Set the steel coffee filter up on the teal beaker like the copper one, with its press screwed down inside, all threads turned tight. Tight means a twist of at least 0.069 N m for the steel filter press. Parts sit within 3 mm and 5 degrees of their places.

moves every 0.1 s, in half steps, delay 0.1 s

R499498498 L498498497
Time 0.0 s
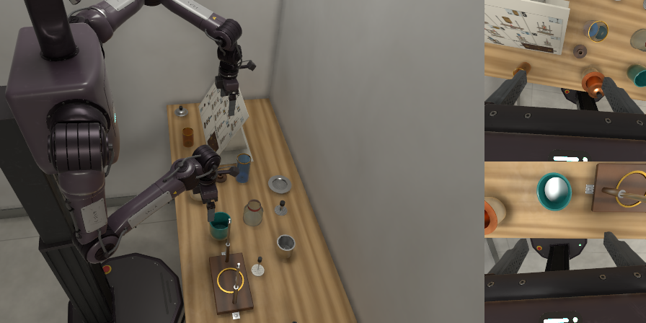C546 R486751437500600500528500404110e419713377 L500720532500600500528500404110e434623553

B500500497
B498502489
R498500497 B496504479
B495506468
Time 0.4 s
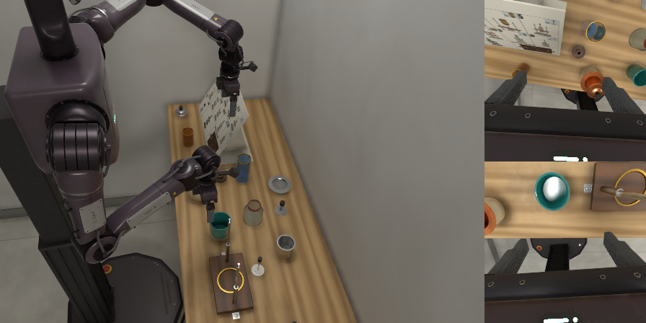C546 R486751435500600500526500403110e418713377 L501721530499600500526500403110e435623553

B494507458
B492509449
B491510441
B490512435
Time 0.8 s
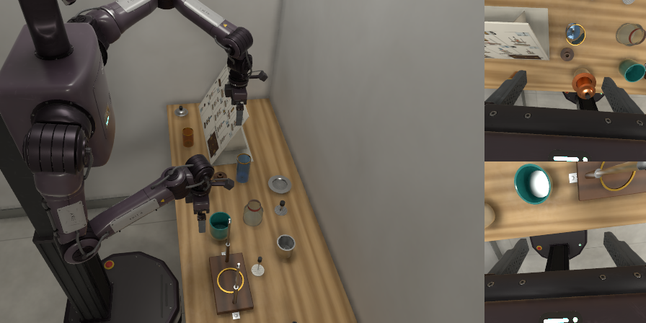C546 R481751425500600500513500401110e408713377 L510720517500600500512500401110e446623549

B489513430
B489513426
B489514422
B488514421
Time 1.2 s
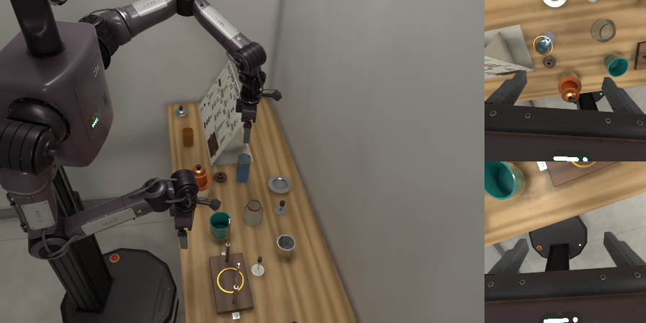C546 R471751410500600500491500400110e390713379 L519720494499600500491500400110e464623539

B488514422
B489514424
B489513427
B490512432
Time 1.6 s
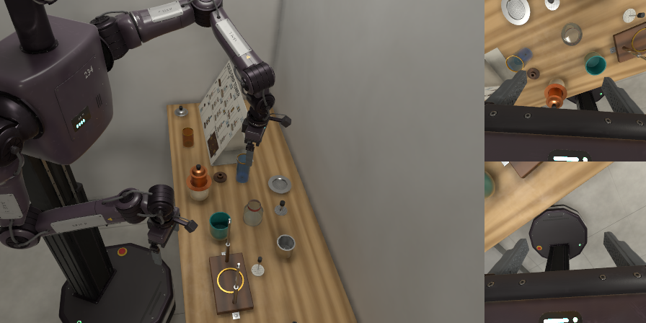C546 R457751397500600500467500405110e371713386 L523720467499600500467500405110e481623524

B491511438
B492510445
B493508454
B494506464
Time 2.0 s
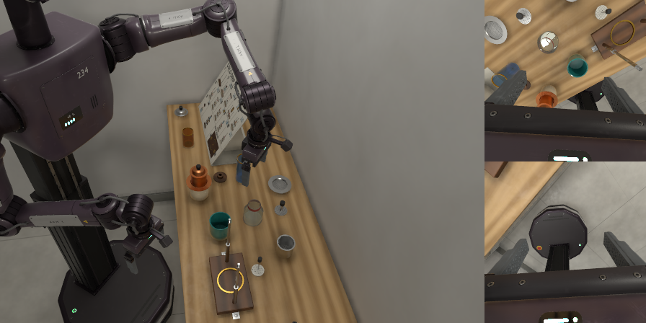C546 R445751389500600500451500413110e357713395 L523720446500600500451500413110e491623509

B495505473
B497503483
hold
hold
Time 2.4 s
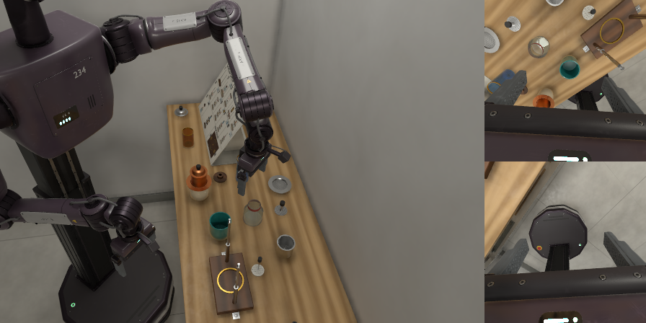C546 R439751387500600500445500417110e351713400 L521720438500600500445500417110e495623502

hold
hold
hold
L497498502
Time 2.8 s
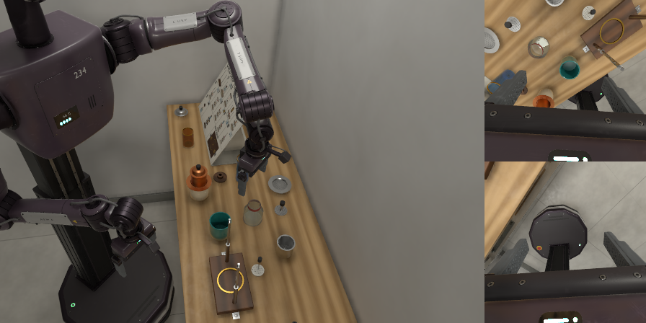C546 R440751387500600500445500417110e351713400 L521720438499600500445500417110e495623502

L504506514
L513514532
L524526553
L534534569499502498500
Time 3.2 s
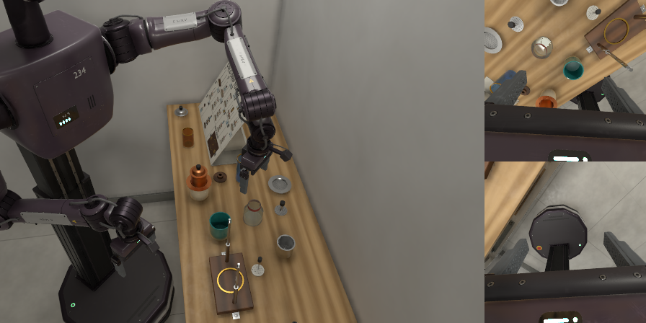C546 R439751387500600500445500417110e351713400 L523723443500600500445500417110e495624504

L540540579498504497500
L543540584497504495500
L543542587496504493500
L541542585496504493500e488536548
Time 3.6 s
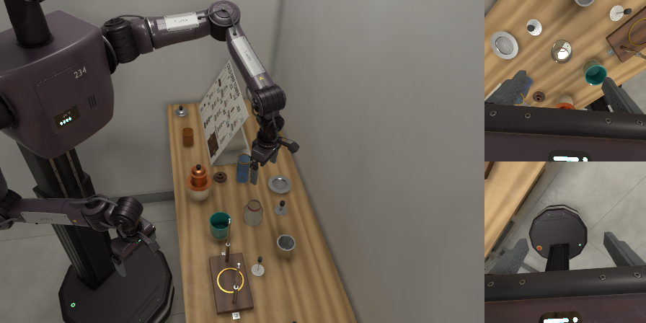C546 R440751387500600500445500417110e351713400 L533732460502600498442500418110e493629515

L543542587496504493500e485538547
L544542586496504493500
L543544584496506493500
L542544582496506493500
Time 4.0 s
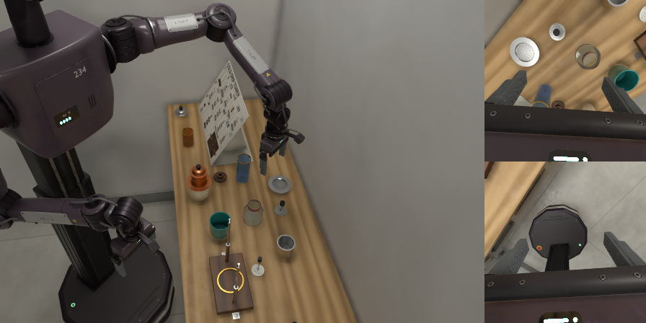C546 R440751387500600500445500417110e351712400 L543742479506600495440499420110e490636525

L541542585497504495500
L541542585499502494500
L537540578500502496500
L531534568498502497500
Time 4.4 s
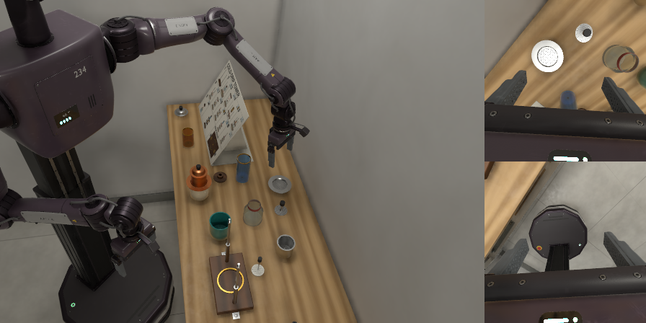C546 R440751387500600500445500417110e351712400 L554753500509599492437500422110e488642528

L524522549498502497500
L513514532
L504504514
hold
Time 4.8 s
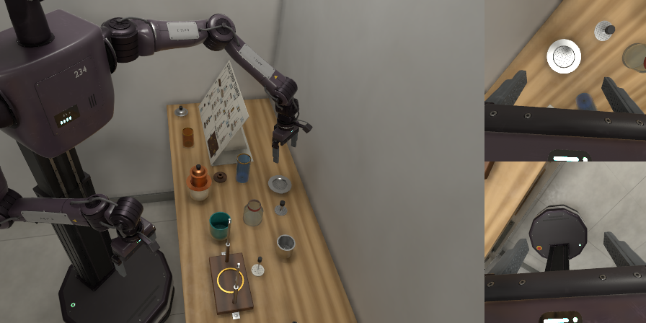C546 R440751387500600500445500417110e351712400 L558757508510599491436500423110e489645527

hold
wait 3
L494498499
L493496500
hold
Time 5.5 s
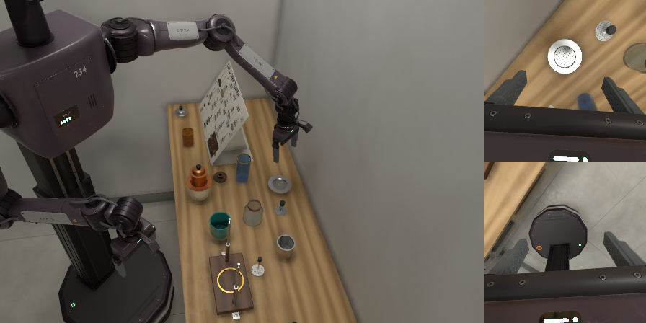C546 R440751387500600500445500417110e351712400 L558757508510599491436500423110e489645527

hold
hold
R497502499 L496500498
R497512499e506514499 L496510498e502516496
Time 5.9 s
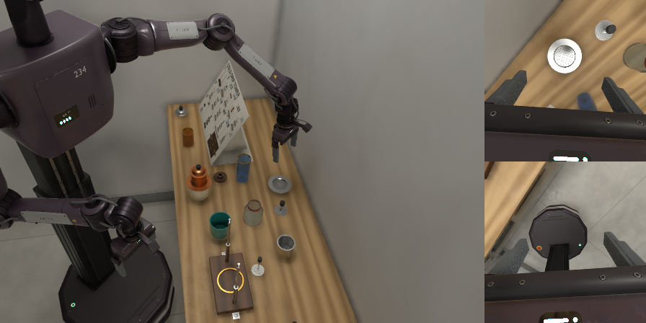C546 R440751387500600500445500417110e351712400 L558757508511599491436500423110e489645527

R497526499e506530499 L497524499e502532496
R497538499e506540499 L496536500e501542494
R497546499e504542500 L497546499e504548491
R497550499e503542501 L497548499e504550491
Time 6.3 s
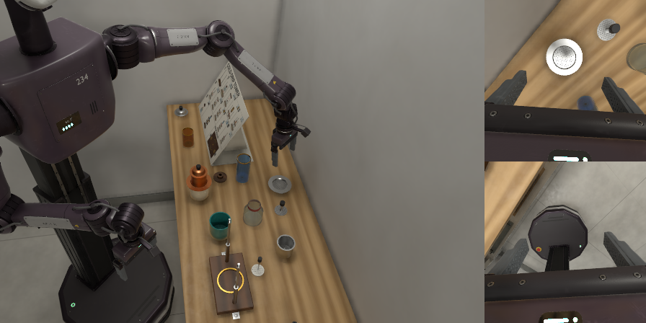C546 R440758387500600500445500417110e351718400 L558764508511599491436500423110e489650527

R497544499e504542500 L496542500e503546493
R497538499e504542500 L497536499e502542496
R497540499e504542500 L497538499e501544494
R497540499e504542500 L497536499e501544494
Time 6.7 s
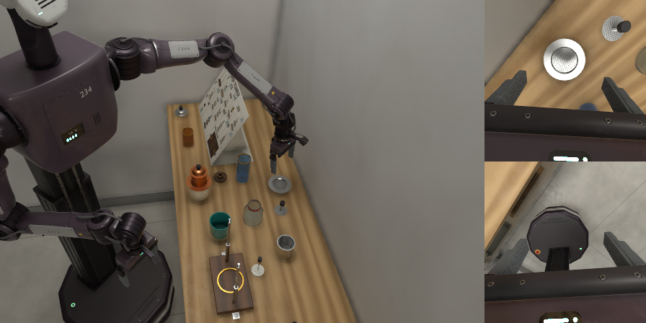C546 R440768387500600500445500417110e351727400 L558774508511599491436500423110e489660527

R497538499e506542499 L497536499e502542496
R497538499e506542499 L497538499e502544496
R497542499e504542500 L496540500e503544493
R497538499e504542500 L496536500e502542496
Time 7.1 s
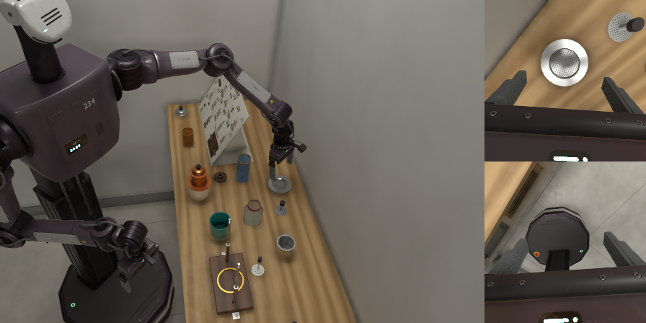C546 R440777387500600500445500417110e351736400 L558783508511599491436500423110e489669527

R497526499e507540500 L497522499e500536500
Re509524499 L497508499
hold
hold
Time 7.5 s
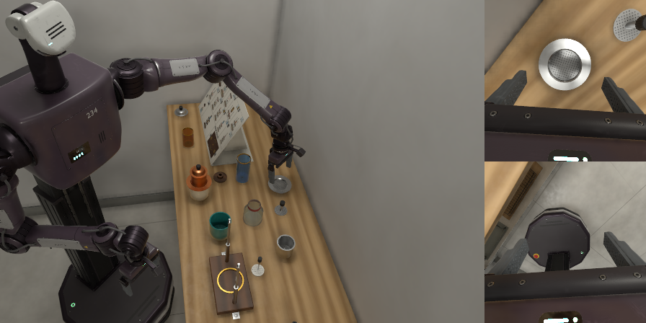C546 R440782387500600500445500417110e351744400 L558788508511599491436500423110e488676528

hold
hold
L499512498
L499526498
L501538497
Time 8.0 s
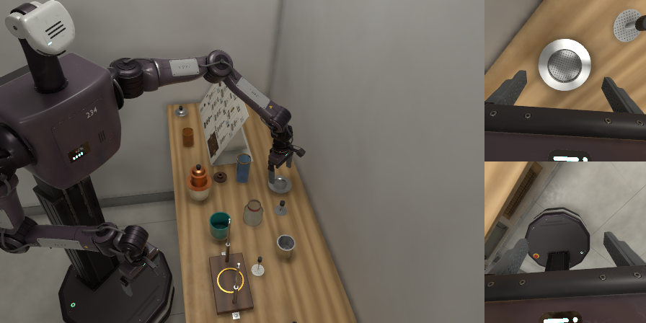C546 R440782387500600500445500417110e351744400 L558790508510599491436500423110e489678526

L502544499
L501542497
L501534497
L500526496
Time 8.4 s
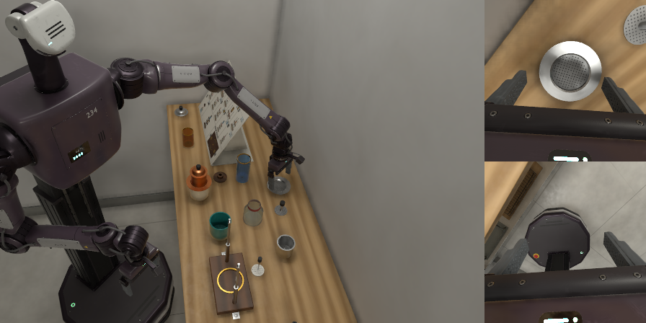C546 R440782387500600500445500417110e351744400 L559798507510599491436500423110e490683521

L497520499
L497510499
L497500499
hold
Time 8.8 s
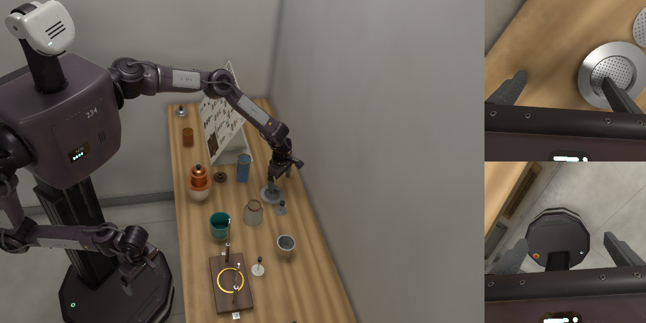C546 R440782387500600500445500417110e351744400 L559803507510599491436500423110e490687518

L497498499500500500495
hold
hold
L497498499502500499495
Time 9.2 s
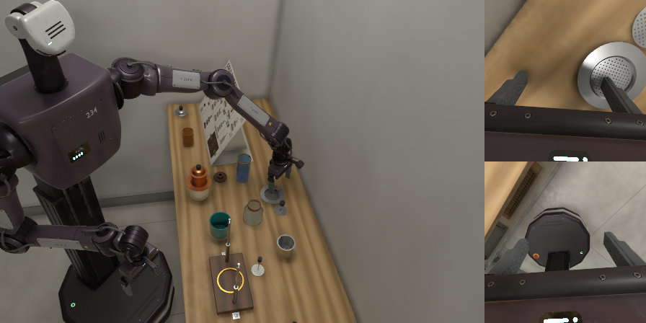C546 R440782387500600500445500417110e351744400 L559803507510599491436500423105e490687518

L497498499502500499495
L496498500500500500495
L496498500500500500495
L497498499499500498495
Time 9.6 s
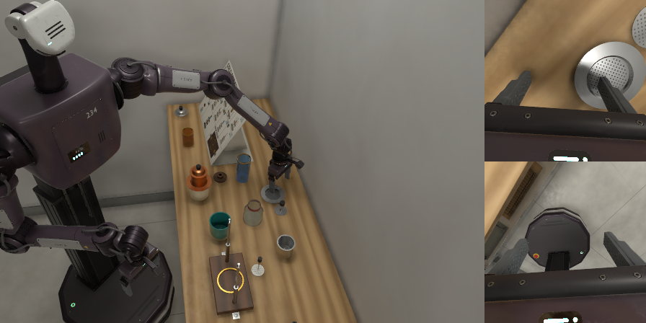C546 R440782387500600500445500417110e351744400 L559803507510599491436500423095e491687518

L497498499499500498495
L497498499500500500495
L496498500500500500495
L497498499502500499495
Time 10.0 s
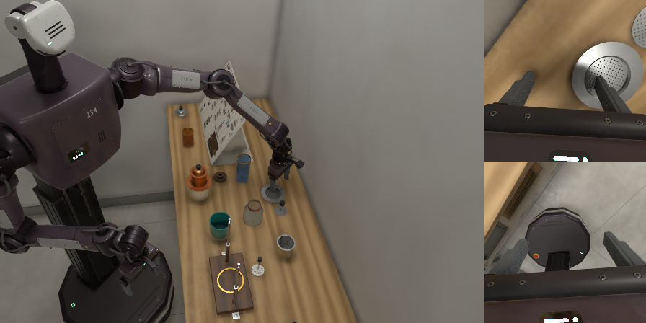C546 R440782387500600500445500417110e351744400 L559803507510599491436499423085e490687518

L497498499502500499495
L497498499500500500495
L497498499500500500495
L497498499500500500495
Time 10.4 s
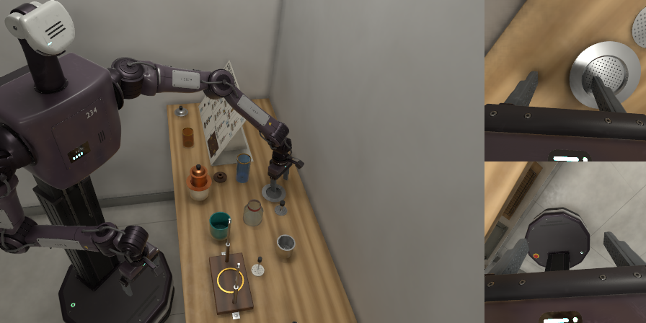C546 R440782387500600500445500417110e351744400 L559803507510599491436500423075e490687518

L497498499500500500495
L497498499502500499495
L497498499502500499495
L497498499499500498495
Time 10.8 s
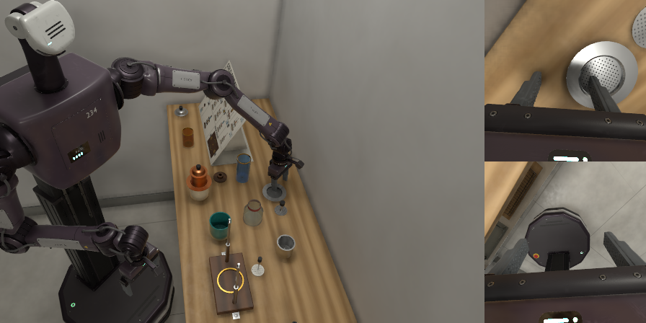C546 R440782387500600500445500417110e351744400 L559803507510599492436500423065e491687518

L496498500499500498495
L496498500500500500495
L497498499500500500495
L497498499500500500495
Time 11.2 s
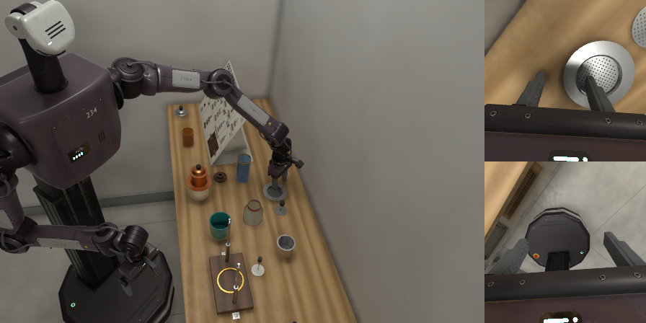C546 R440782387500600500445500417110e351744400 L559803507510599491436500423055e490687518

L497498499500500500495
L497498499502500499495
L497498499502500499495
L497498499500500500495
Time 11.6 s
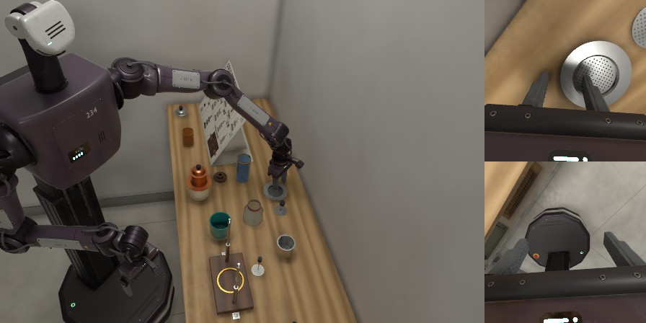C546 R440782387500600500445500417110e351744400 L559803507511599491436500423045e490687518

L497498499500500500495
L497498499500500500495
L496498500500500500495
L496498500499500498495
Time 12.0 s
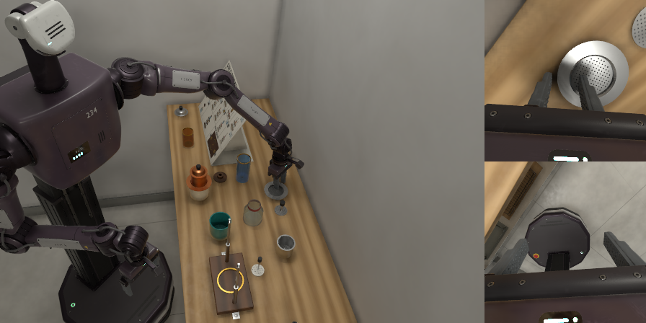C546 R440782387500600500445500417110e351744400 L559803507510599491436500423035e490687518

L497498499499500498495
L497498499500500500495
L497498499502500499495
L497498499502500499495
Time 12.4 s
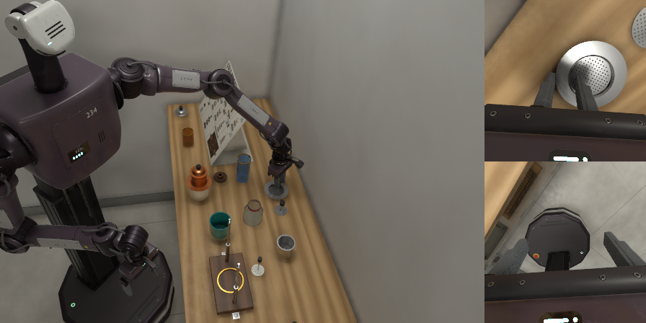C546 R440782387500600500445500417110e351744400 L559803507511599491436500423025e490687518

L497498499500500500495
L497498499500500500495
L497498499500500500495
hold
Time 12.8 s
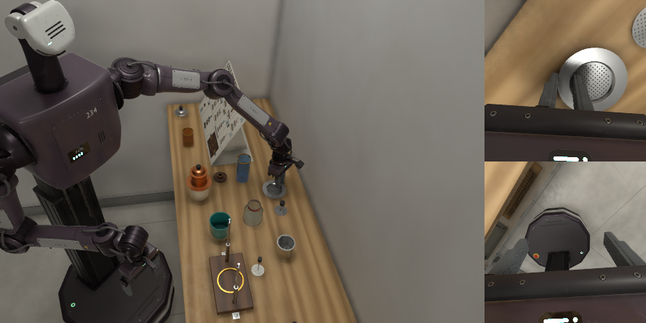C546 R440782387500600500445500417110e351744400 L559803507510599491436500423020e490687518

L497498499500500500495
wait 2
L497486499
L497474499
L497462499
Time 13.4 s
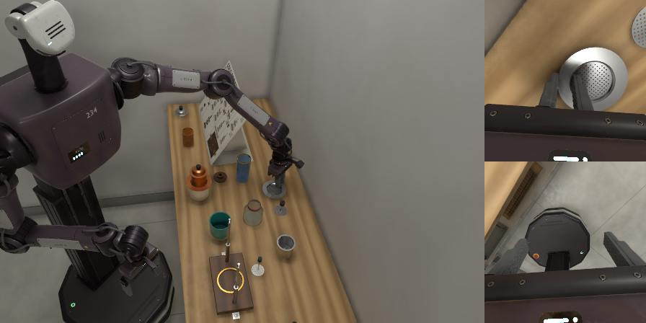C546 R440782387500600500445500417110e351744400 L559802507510599491436500423019e490687518

L496456500e501468513
L496462500
R497500499 L497474499
L496486500
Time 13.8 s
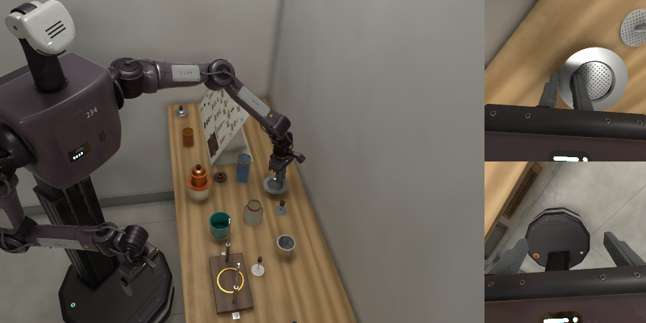C546 R439782387500600500445500417110e351743400 L559795507511599491436500423019e490680522

hold
hold
hold
L496480498
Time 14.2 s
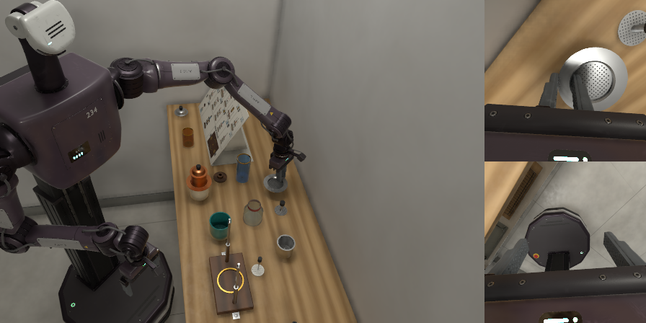C546 R440782387500600500445500417110e351743400 L559793507510599491436500423019e490679523

L491460494
L478442481500496500500
L463432464500490500500
L449432449500488500500
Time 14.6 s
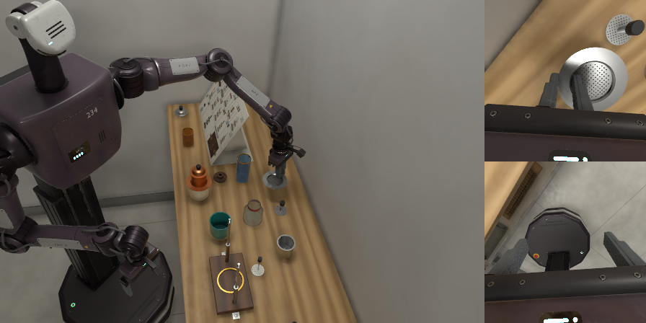C546 R440782387500600500445500417110e351743400 L556784504511599491438500422019e488675528

L440438438500490500500
L436456429500492500500
L434472421501494502500e497490502
L430486419499496503500e505492492
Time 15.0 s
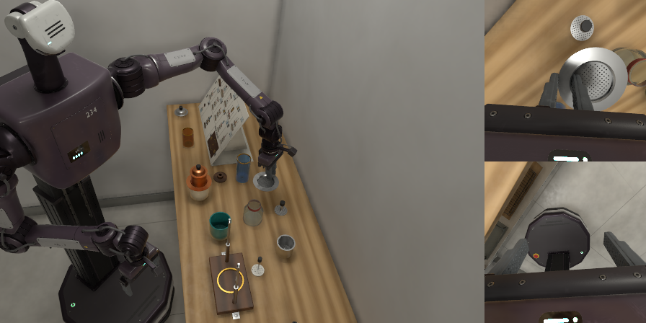C546 R439782387500600500445500417110e351743400 L544773490512599492444500417019e483670536

L432492418498498501500e510494486
L430498419500498500500
L429498417
L429498417
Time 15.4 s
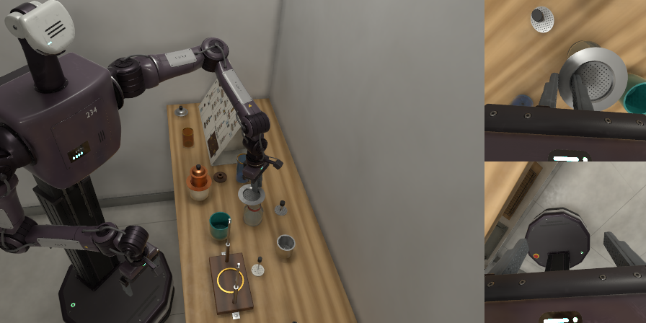C546 R440782387500600500445500417110e351743400 L529772472512599493446500416019e485669534

L432498418
L437496426498498501500e524496452
L443496436
L459496453
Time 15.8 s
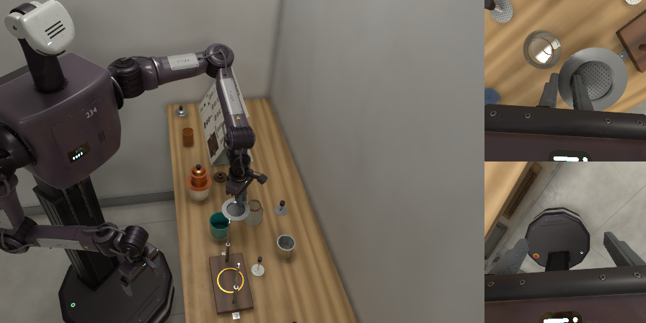C546 R440782387500600500445500417110e351743400 L514772453512599492447500415019e491669523

L471498469
L485496483
hold
L497498499
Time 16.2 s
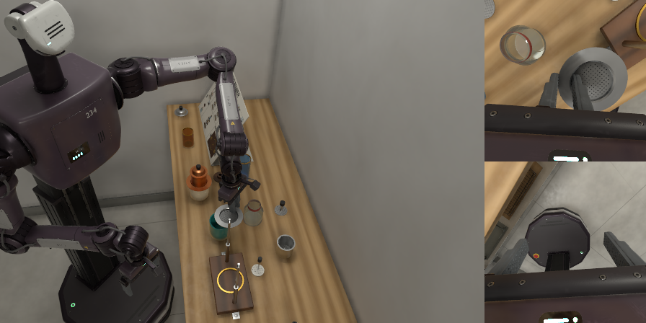C546 R440782387500600500445500417110e351743400 L510771449511599492447500415019e492669520

hold
L496500500
L485512507
L474526514502498499500
L468534520
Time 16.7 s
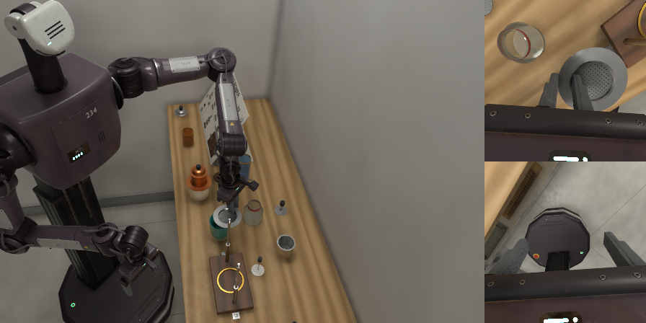C546 R440782387500600500445500417110e351743400 L508775451512599493447500415019e492671521

L468538520
L477534512
L487528506
L494524501
